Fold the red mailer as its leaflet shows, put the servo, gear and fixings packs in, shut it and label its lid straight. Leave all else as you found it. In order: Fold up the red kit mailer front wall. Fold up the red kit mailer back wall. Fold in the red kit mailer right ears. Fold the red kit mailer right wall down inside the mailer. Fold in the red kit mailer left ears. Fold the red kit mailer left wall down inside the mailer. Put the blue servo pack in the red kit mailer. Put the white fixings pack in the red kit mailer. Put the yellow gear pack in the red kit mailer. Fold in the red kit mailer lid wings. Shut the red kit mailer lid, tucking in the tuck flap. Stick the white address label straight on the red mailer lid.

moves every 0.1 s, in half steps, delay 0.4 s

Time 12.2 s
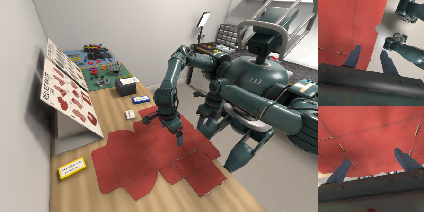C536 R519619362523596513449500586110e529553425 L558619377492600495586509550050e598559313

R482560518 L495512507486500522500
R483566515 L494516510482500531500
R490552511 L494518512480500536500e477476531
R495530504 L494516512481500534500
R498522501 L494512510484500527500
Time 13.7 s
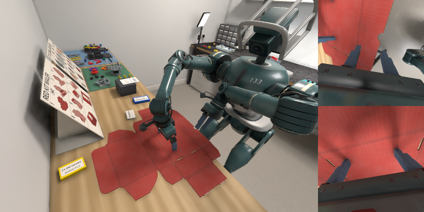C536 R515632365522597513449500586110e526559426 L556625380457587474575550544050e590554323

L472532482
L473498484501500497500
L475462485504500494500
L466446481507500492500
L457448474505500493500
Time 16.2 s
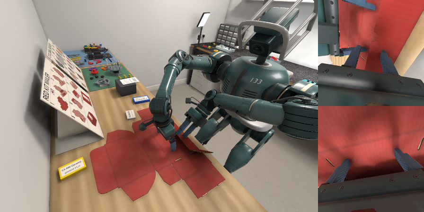C536 R514632365520597512449500586110e526559426 L530622365440572464562570536049e592556320

hold
hold
hold
hold
hold
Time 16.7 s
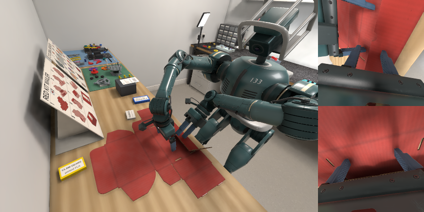C536 R514632365520597512449500586110e526559426 L530622365440572464562570536049e592556320

hold
hold
hold
hold
hold
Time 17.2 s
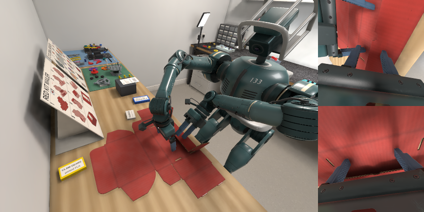C536 R514632365520597512449500586110e526559426 L529623364440572464562570536049e591557320

hold
L494496496503500496500
L504474500508500489500
L524444504515496480500
L541424503523490474500
L549426486533478471500
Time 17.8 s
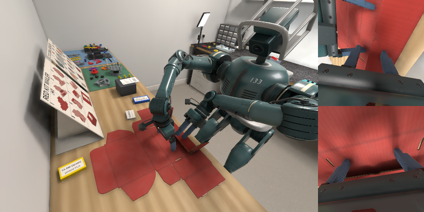C536 R514632365520597512449500586110e526559426 L529623364440572464562570536049e591557320

L546444462536464474500
L533466440537452480500
L519488424533446486500e551510462
L513502416530442488500
R506520504 L510504413530440488500
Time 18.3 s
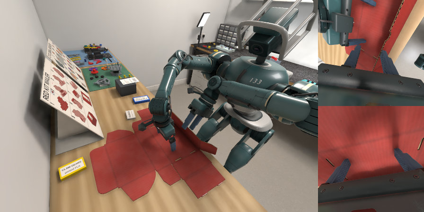C536 R514632365521597512449500586110e526559426 L536610365455585473570552548050e600550315

R506508504 L508506414530440488500
R506496504500500500500 L502510417529440491500
R501496502492500515500 L490522423524440491500
R495498498481500534500e490454540 L472538432520442491500
R493500499475500541500 L449556449515448490500
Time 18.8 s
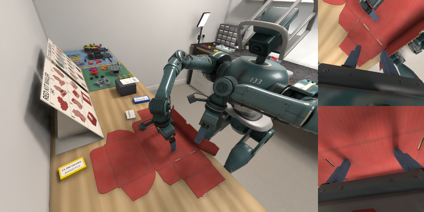C536 R514632365521597512449500586110e526559426 L543604347478597488543521588050e614553305

R495498498473502542500 L434568463509452491500
R497498499476502543500e509450529 L428572470505456493500
R499498503476500543500e506466526 L429572472505460493500
R501498502476498543500e505474520 L440570476504466494500
R500498500477500540500e503484512 L454566482502474495500
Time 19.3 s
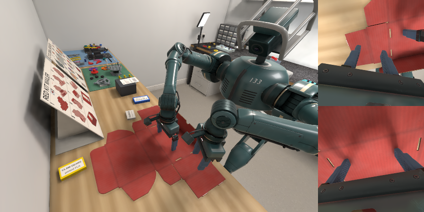C536 R514631365505600503449500586110e524550434 L539610326490599503490496599050e615561302

R501504497484500523500e495502504 L474546492500486500500
R500514500493500508500 L491528500
R497520499e487522502 L494528501
R496522497e486526502
R496524497
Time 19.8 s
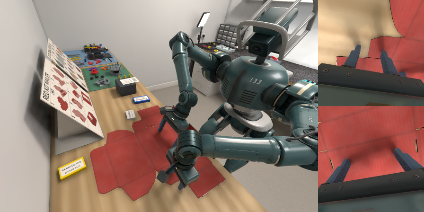C536 R514630365463590479450499586110e526541439 L520630318496600508451491587050e598571311

hold
hold
L492514515
L488502526
L486500536
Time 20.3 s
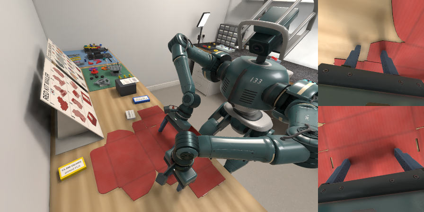C536 R514631365458588476450500586110e524544440 L520630318496600506449493586050e596571312

L485500529
L488500517
L489500514
L489500514
L491500513503502501500
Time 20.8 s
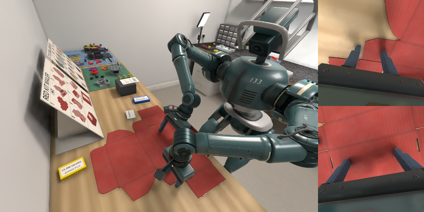C536 R514631365459588476450500586110e524544440 L519630321496600506449493586050e595571312

hold
L493498512
hold
L493496514
L493494514
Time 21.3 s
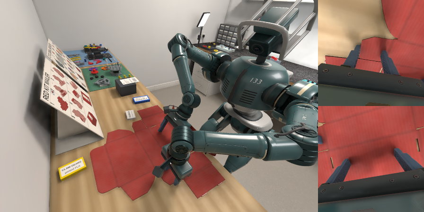C536 R514631365458588476450500587110e524544440 L518630323496600506449493586051e594571313

L493492514
L493490514
L492486515
L490482516
L491480518
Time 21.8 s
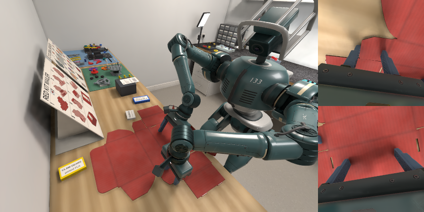C536 R514631365459588476450500587110e524544440 L518629323496600506449493586051e594571314

L490478520
L488478521
L485478525
L484478527
L484480527
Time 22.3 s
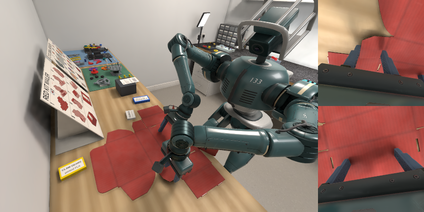C536 R514631365458588476450500587110e524544440 L517626323496600506449493586051e594569314

L486484522505502502500
L501496497518500509500
L517512470530500517500
L521526461534500519500
L517534470531500518500
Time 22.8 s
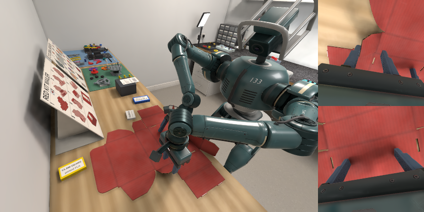C536 R514631365458588476450500587110e524544440 L515618327496600506449493586051e592565317

L510536480525500515500
L507528486519500511500
L501516493
hold
hold
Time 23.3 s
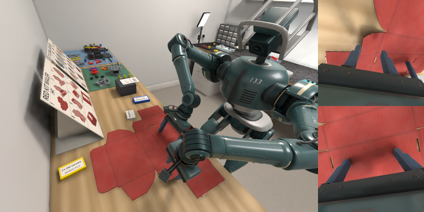C536 R514631365458588476450500587110e524544440 L518621323483594528452467582050e603572307

L499504498502500499500
hold
hold
L497502499500500500500
hold
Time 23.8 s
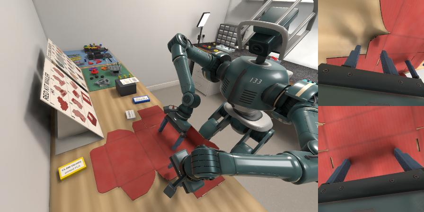C536 R514631365458588476450500587110e524544440 L519624321479591536454458579050e606576304

L495502504
L487504515500502500500
L479496526
L473480533e475484517
L470468539496500497500e469472524
L470468548490500494500
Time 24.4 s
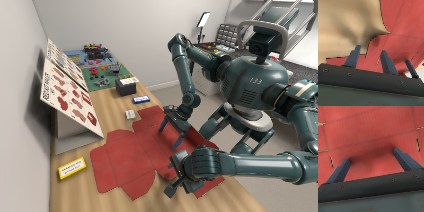C536 R514631365458588476450500587110e524544440 L519624321479591536454458578050e606576304

L471482542488502488492
L476508529488504484500
L483528515491504482482
L491538500498504481500
L497536490504504485484
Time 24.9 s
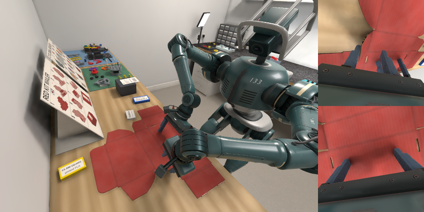C536 R514631365458588476450500587110e524544440 L513618331481592533454462580050e599571310

L501530488504504489500
L503520488502502495487
L504516485
L500512491502500499495
L498510496
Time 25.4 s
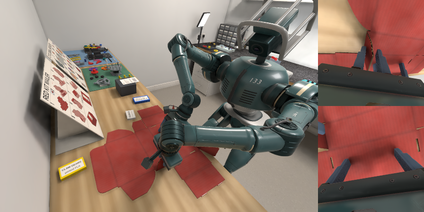C536 R514631365458588476450500587110e524544440 L510623334497596528452473584020e587573321

hold
hold
hold
hold
hold
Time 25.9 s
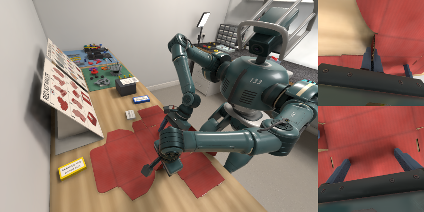C536 R514631365458588476450500587110e524544440 L511625331500596529452475584003e586574322

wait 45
L496508502502500508500
L498504501503502516500
L501502502504504527500
L502498504504504536500
L504496505506504539500
L504494505506508539500
L504494505506510537500
L507494505506512537500
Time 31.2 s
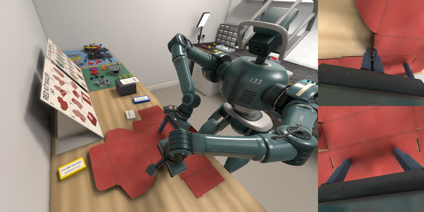C536 R514631365458588476450500587110e524544440 L512625331490595530456469584003e592574315

L507494505507514539500
L507494505506516537500
L505494506506518537500
L506494508506520535500
L508494507504522536500
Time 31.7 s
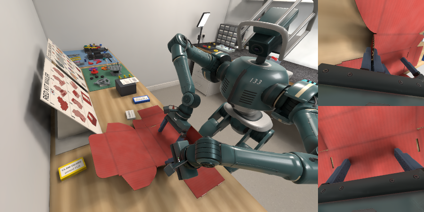C536 R514631365458588476450500587110e524544440 L514623330457583536477451584003e610578302

L509494509504524536500
L509494509503524534490
L507494510502526532500
L508494512499528531500
L508494512497530530500
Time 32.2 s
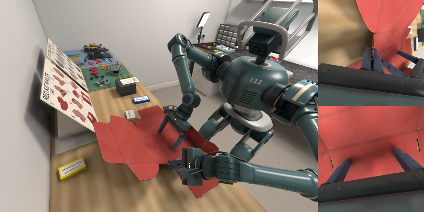C536 R514631365458588476450500587110e524544440 L516622330438563547507445583004e623587297

L508494512495532531500
L508494512492534530500
L509494514490534529500
L509494514489534528500
L507494514489536528500
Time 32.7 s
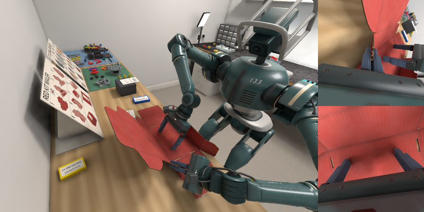C536 R514631365458588476451500587110e524544440 L517622330432544558534448579003e630598297

L507494514489536528500
L507494514486534527500
L508494516483534526500
L508492516483534526500
L506494517483534524500
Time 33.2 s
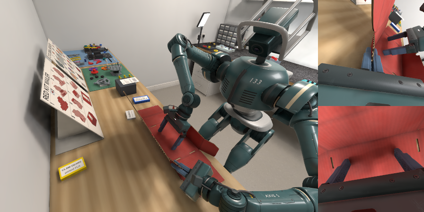C536 R514631365458588476451500587110e524544441 L519621331437527573566468568002e629606300

L506494517484528519500
L504494518486522513512
hold
hold
hold
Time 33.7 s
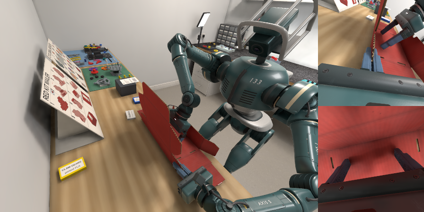C536 R514631365459588476451501587110e524544441 L521621331448522583583492555002e623610304

L499500507497504499497
L492502520494502496500
L485504534488500494500
L479506543488498493500
L480508541488498494500
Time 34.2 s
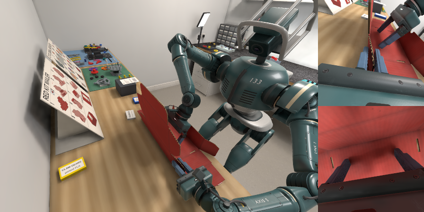C536 R514631365458588476450500587110e524544440 L521620333453524585588500548015e620609304

L487506528493500495487
hold
hold
hold
hold
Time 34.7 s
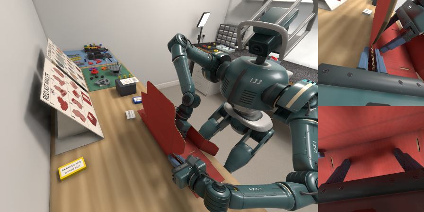C536 R514631365458588476450500587110e524544440 L517621340452534581586501551008e619607304

L503504510
L503506510
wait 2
R503504505
R509480514503498496500
R516444524504498494500 L501506506
R518412533504496494500
R510412548503486492500
R496422562503474488500
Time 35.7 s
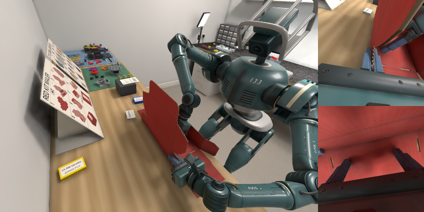C536 R514631365459588476450500587110e524543441 L517621340452534581586500550002e618607304

R483436575499462485500e481500631
R473454584496452487500
R472474591490448489500
R472490595487448491500
R472498595486448493500
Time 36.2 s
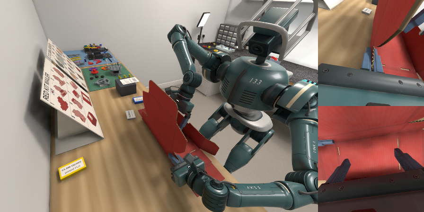C536 R517613374466591475443501582110e523536459 L517621340453534582587500550002e618607304

R475504596484446494500
R483516590478444500500
R496530580471444509500
R512546563467448518500
R525556548463454524500
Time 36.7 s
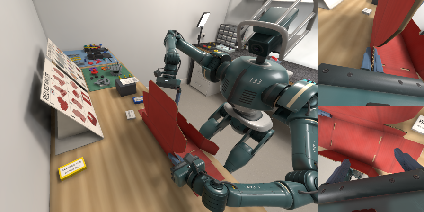C536 R510604401492590456412514545110e521550499 L517621340453534582587500550002e618607304

R526552532468466522500
R520536519478478515500
R511518508488488508500
hold
R498502501
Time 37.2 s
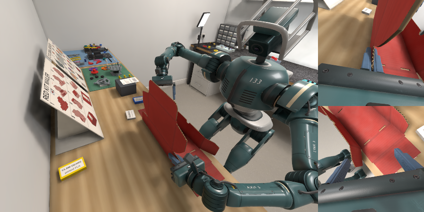C536 R511614420510575434401508494110e534572525 L517621340453534582587500550002e618607304

hold
R501504497
R507520492500502500500
R507536483500504500500
R486540471500508500500
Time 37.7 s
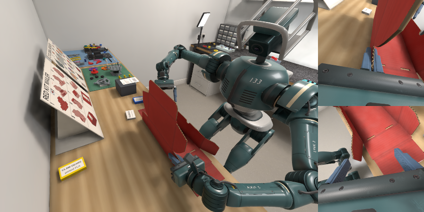C536 R514618423512568428401500483110e539576530 L517621340453534582587500550002e618607304

R457536461500510500500e458482458
R432522455500510500500
R419506450500510500500
R421502440500508500500
R428500437501502502500
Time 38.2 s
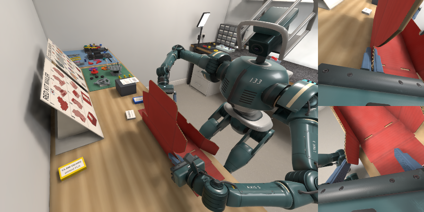C536 R512626418509568427401500487110e536576527 L517621340453534582587500550002e618607304

R444500458501484502500
R464498490500464500500
R476498516500452500500
R485498525498446501500e482510462
R493500517498444501500
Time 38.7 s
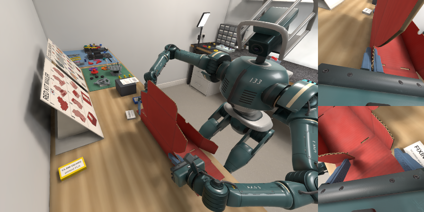C536 R493627404507569428400500491110e522572510 L517621340453534581586500550002e618607304

R498500505498444501500
R508502498500444500500
R519502498500448500500
R548504513503468501500
R576502528501490502500
